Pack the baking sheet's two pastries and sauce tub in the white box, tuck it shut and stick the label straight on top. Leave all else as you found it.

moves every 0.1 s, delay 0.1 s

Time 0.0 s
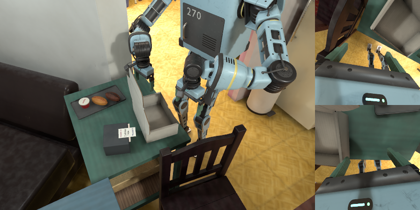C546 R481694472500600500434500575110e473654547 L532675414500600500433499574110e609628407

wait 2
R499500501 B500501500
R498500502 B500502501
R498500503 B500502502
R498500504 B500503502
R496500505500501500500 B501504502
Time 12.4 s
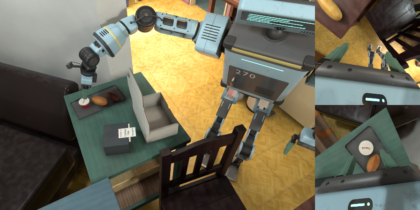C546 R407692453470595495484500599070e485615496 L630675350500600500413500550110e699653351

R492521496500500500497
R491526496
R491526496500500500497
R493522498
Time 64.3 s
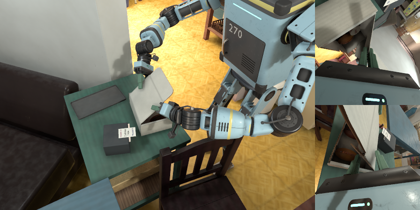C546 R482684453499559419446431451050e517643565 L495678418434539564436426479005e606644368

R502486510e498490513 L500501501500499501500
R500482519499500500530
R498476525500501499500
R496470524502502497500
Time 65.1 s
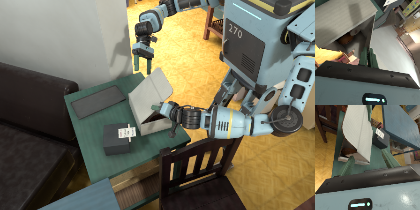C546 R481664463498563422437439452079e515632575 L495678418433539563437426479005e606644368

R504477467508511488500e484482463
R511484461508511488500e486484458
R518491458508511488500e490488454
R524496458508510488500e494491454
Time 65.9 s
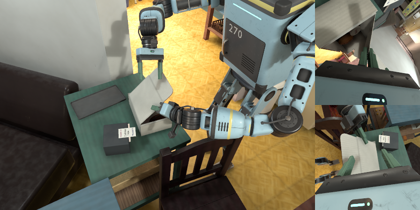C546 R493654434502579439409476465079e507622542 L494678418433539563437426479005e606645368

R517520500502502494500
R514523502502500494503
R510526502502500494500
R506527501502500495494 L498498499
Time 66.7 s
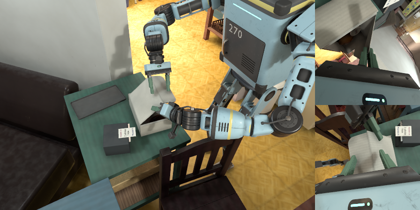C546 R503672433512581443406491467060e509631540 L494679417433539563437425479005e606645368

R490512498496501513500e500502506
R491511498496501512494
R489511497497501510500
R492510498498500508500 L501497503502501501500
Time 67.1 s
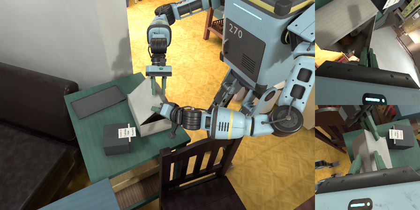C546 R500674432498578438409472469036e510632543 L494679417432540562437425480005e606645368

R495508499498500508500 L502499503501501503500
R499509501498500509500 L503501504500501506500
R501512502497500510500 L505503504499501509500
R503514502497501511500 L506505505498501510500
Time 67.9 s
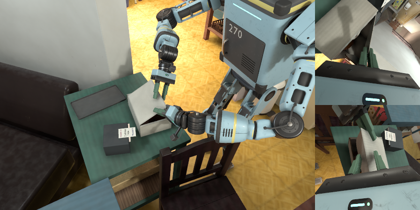C546 R501682432478570432420448472036e513639547 L497683418425529559455412485005e613654372

R500509501498500506500 L505505504499502506500
R499506501 L504503504500502504500
hold
R498502500
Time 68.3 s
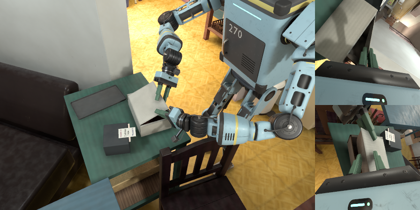C546 R502686433473566430424441473034e515644548 L498685418422523558464407488005e616660376

hold
hold
R499503501500500500516
R500504501501500499529 L503500504501502500514
R501505501502500496500
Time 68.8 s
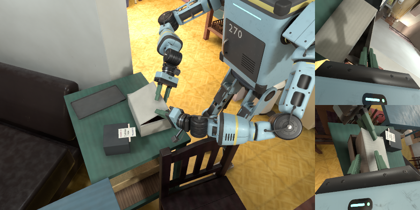C546 R503686433473566430424441473047e515644548 L498685418422523558464407489005e616660376

R502506501502499494513 L503500502501502499519
R504505502502499493500 L503499497500500498500
R506507503503499492505 L506497495499498498511
R506506503504499491500 L511493490499495499500
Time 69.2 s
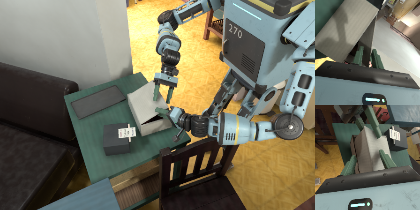C546 R504688434480570431419448471073e514643548 L499685418423524559463408489032e617659375

R505504503505499491504 L515491487500492500506
R504501502504500491500 L512487483500489503500
R504501502504500490503 L506486481500488506500
R505503502504500489500 L496486480498487507500
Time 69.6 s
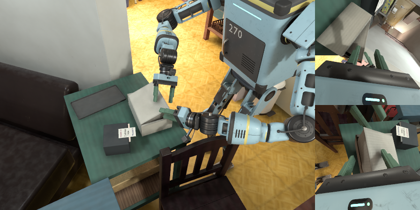C546 R506688434490575435414461468080e513640547 L505681412415523548466407485042e624654368

R505505502505500489500 L486488480496487507500
R505508502504500490500e498495494 L481493481495488505500e479472488
R504510502504500491500e499498495 L482500483494489502500e476474492
R504511502503500492500e501502495 L482503483493489500500e474475495
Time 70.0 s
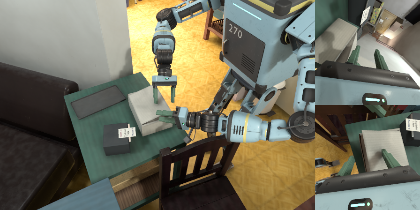C546 R508691435502579439409476467080e512638545 L499677404406518530477404485042e621645362

R503514502503500493500 L478506483491487498500
R502514501502500495500 L474509484490486496500
R501510501501500497500 L474510487491487496500
R501505501501500499491 L477509490493489496500
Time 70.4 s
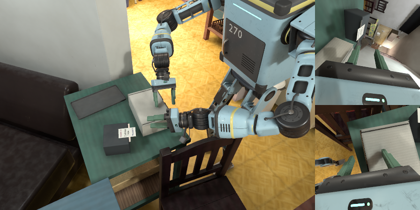C546 R509696435509581442407485466080e513640543 L489680397403523509476403493042e607635363

R500498501 L483506494495493497500
R498493501501500499482 L489503497497496498500
R491486502501500499500
R483482503502500499479 L499499501500499500500
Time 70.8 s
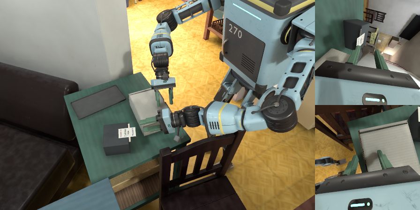C546 R508694436510581442407487466054e513639543 L482683395404527498473404497042e598633367

R476485506503500498500
R471488507503500497478
R468490507504500497500
R467490507504500497479
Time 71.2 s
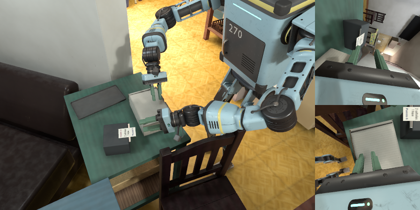C546 R497688439512583446407491465017e511635542 L482683395404527497473404497042e597633367

R468490507504500497500
R469491507504501497500
R472491506504501498500
R476493506503500498500
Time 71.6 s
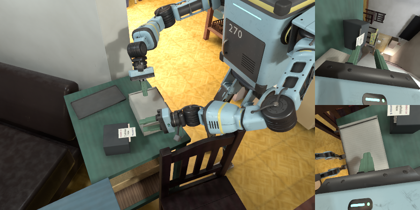C546 R483684442516586451406498465000e510631537 L482683395404527497473404497042e597633367

R483495504
R491498502501500500500
hold
R499500500
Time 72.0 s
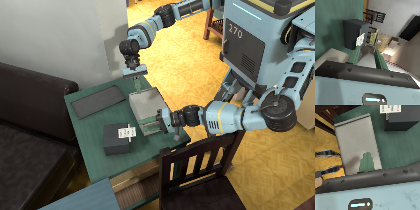C546 R477682443517587453406500465000e509628533 L482683395404527497473404496042e597633367

hold
hold
L498503500
L497507500500499500497
L494514500499498501500
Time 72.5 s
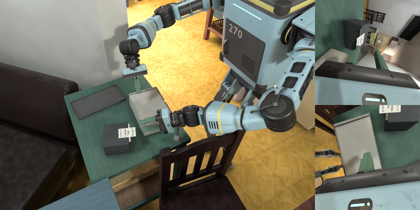C546 R477682443517587453406499465000e509628533 L482684395404527497473404496042e597633368

L491519500499498501495
L488520500
L485516499500499501494
L484510499
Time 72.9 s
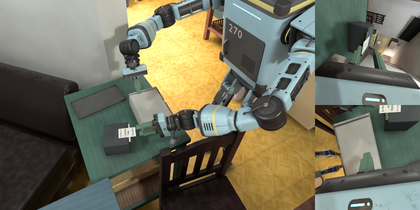C546 R477682443517587453406500465000e509628533 L477691395404526495474403497028e594639373

L486506499499499500500
L489502499
L493501499
hold
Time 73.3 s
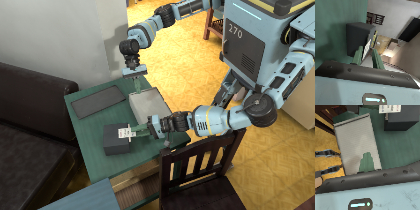C546 R477682443517587453406499465000e509628533 L471693394404526494475403497028e590642379

hold
L500500500500500500472
hold
hold
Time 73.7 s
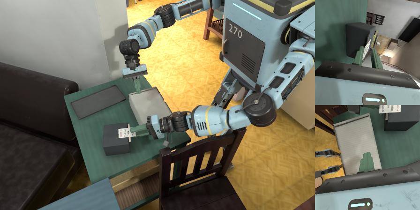C546 R477682443517587453406499465000e509628533 L471693394404526493475403497015e589642379

hold
hold
hold
hold
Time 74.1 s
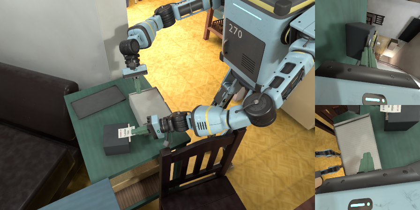C546 R477682443517587453406499465000e509628533 L471693394404526493475403497000e589642379

L501499500
L502496501
L505490503
L507484506500499500500
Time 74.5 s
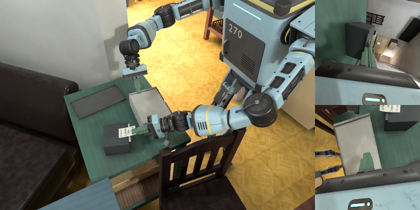C546 R477682443517587453406500465000e509628533 L472692395404526493474403497000e589642379

L513479513500497500500
L519478520500495500500e500478488
L523478528500494500500e494475492
L526482533500493500500e491481498
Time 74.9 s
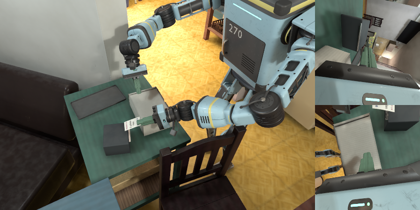C546 R477682443517587453406499465000e509628533 L479683401404526488475403496000e590635373

L527491538500492500500e489493507
L524496541500492501500e482498516
L520503544500492501500e479506524
L517509546500493500500
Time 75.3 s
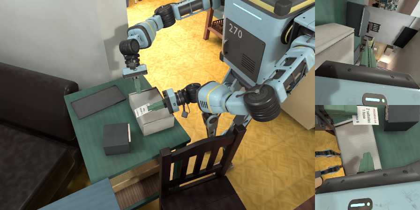C546 R477682443517587453406500465000e509628533 L490679418406525478476403493000e585629376

L514509543500495500500
L510508536500496500500
L507507526
L504504516
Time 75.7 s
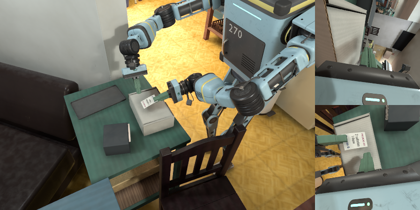C546 R477682443517587453406500465000e509628533 L496683435408526471476403491000e579637388

L501502507500499501500
hold
L500500500
hold
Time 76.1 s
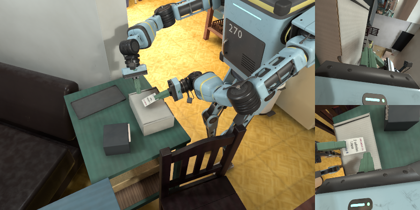C546 R477682443517587453406500465000e509628533 L496684438408525470477403491000e577639391

hold
R502502498 L500502500
R504504495 L500504500
R509507490500499499500 L500507500
R512510486 L500509500
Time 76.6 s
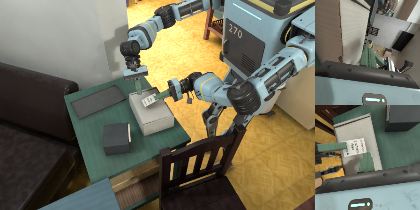C546 R478683442517587453406500465000e510629532 L496685438408525470477403491000e578639391

R513515485500498500500e504504487 L500511500
R513517485 L500511500
R510516488 L500508500
R506517492 L501505500
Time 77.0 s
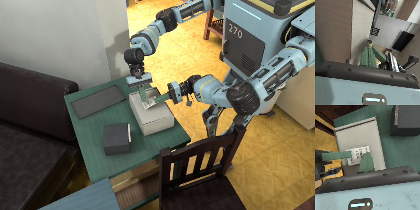C546 R484689435519586453407500463000e511631527 L496690438408525470477403491000e578641393

R503514496
R501511498
R500507499
R499506500
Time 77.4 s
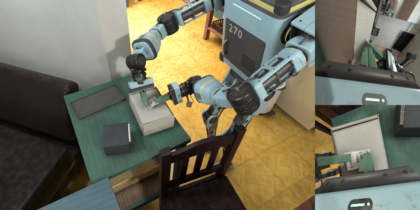C546 R485694433519586453407500463000e513633524 L496691438408525470477403491000e578642393

R499506500
hold
hold
L499500500
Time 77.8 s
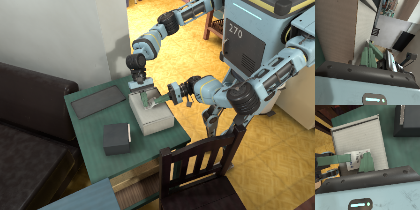C546 R485694433519586453407500463000e514634524 L496691438408525470476403491000e578642393

hold
hold
hold
L499500499500500500510
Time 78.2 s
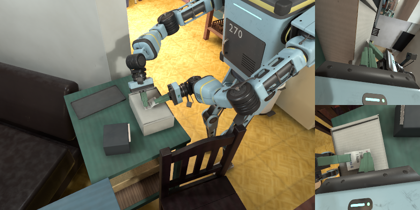C546 R485694433519586453407500463000e514634524 L496691438408525470477403491000e578642393

hold
L499500499
hold
L499500499500500500506
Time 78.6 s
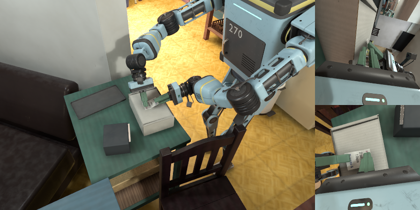C546 R485694433519586453407500463000e513634524 L496691438408525470477403491010e578642393

L500499500
L502498501
L507497502
L513494503
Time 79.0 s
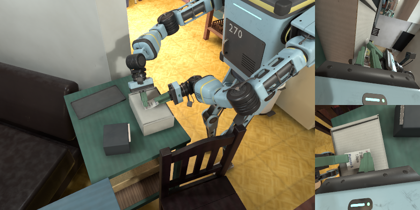C546 R485694433519586453407500463000e513634524 L497690438408525470477403491016e578642393

L520490504
R500505500 L526485503500500500518
R501501500501499500500 L531482500
R504498501 L534479497500500500530
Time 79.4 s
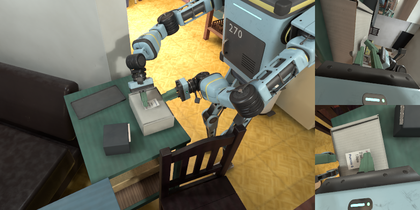C546 R485694433519586453407500463000e513634524 L507685439408525470476403491027e580641390

R511496504 L536478493
R513496506 L536479490
R511500505 L532482489
R507504503 L525487489
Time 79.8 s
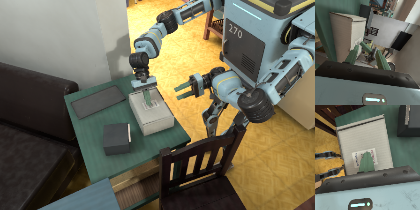C546 R489693435519587454407500462000e512634528 L523676436408525470476403491050e585638381

R504505501 L517492492
R501504501 L510495496
hold
R501500501
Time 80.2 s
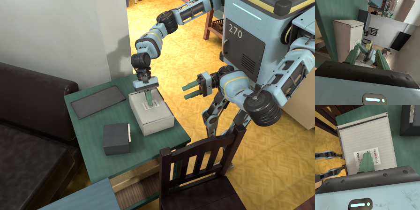C546 R490694435519587454408500462000e512635529 L530672433408525470476403491050e588637376

R503498501
R506496502
R511496505
R514499506
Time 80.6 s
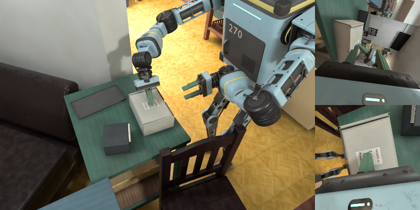C546 R492693436519587454407500462000e512635531 L530672433408525470477403491050e588637376

R510503505
R505505502
R502505500
R501503500
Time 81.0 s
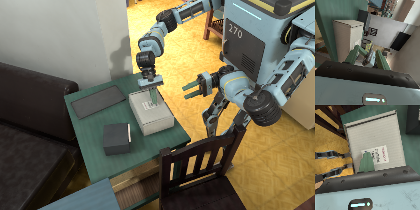C546 R496694438519587454407500462000e512636535 L530672433408525470476403491050e588637376

hold
L500500500
R500498500
R500493501500500500516
R500486504
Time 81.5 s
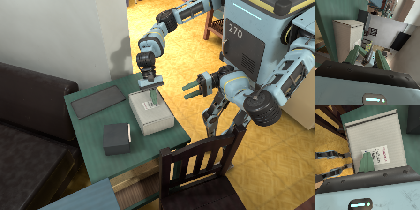C546 R496694438519587454408500462000e512636535 L530672433408525470476403491050e588637376

R499482510500500500533e494489513
R498478519e493487522
R498476527500500500522e494488529
R498475532e496488534
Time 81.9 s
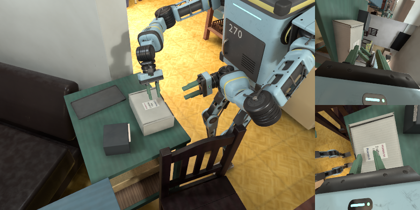C546 R496687442519587454407500462033e510632540 L530672433408525470476403491050e588637376

R498477534
R498479532
R498483525
R499489517
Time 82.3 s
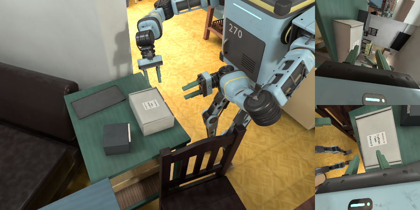C546 R495676457519587454407500462050e509627555 L530672433408525470476403491050e589636376

R499493509
R500497504
R500500501
hold
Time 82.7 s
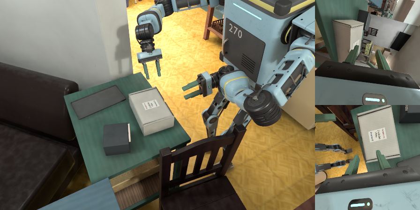C546 R495672462519587454407500462050e509625560 L530672433408525470476403491050e589637376

hold
hold
hold
hold
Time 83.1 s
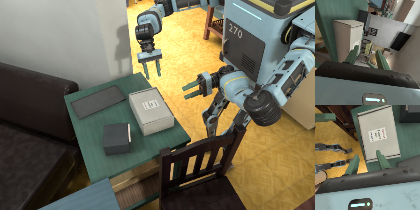C546 R495673462519587454407500462050e509625560 L530672433408525470476403491050e588637376

hold
hold
hold
hold
